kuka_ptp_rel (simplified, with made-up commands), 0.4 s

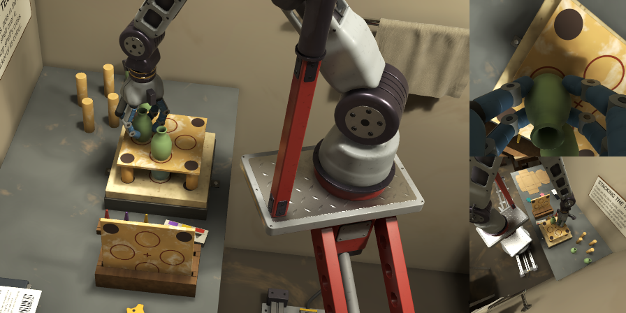R joints -54 37 117 0 26 128, 511 399 934, 0 0 -100, 28 -96 0, 27, tips 19 -21 146, 18 22 146, -18 22 146, -18 -22 146. Torso joints 511. Base. Camera -679 616 2054, 66 -25 -70, -27 -96 9

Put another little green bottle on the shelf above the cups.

PTP_REL {A1 -0.04, A2 0.16, A3 -0.19, A4 -0.02, A5 0.06, A6 0.55}
GRIP(29.8)
SET_thumb({thumb_x 0.3, thumb_y -9.9, thumb_z 3.1})
SET_index({index_x 0.0, index_y 14.1, index_z 4.0})
SET_middle({middle_x 0.0, middle_y 11.1, middle_z 3.0})
SET_ring({ring_x 0.0, ring_y -13.1, ring_z 4.0})
